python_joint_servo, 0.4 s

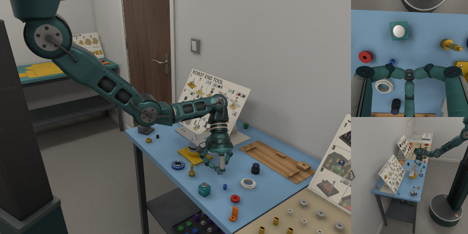R joints 37 37 54 -39 -102 -78, 422 -337 912, 0 0 -100, 80 60 0, 18, tips 0 -18 136, 15 9 136, -15 9 136. Torso joints 789. Base. Camera -353 -639 1529, 76 47 -44, 52 -85 -2
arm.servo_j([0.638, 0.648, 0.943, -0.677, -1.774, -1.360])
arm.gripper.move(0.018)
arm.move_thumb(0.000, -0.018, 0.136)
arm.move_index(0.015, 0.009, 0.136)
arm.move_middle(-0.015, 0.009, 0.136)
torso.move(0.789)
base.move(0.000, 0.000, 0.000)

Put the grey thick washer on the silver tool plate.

arm.servo_j([0.614, 0.635, 1.038, -0.688, -1.840, -1.407])
arm.gripper.move(0.003)
arm.move_thumb(0.000, -0.012, 0.133)
arm.move_index(0.007, 0.004, 0.131)
arm.move_middle(-0.006, 0.004, 0.130)
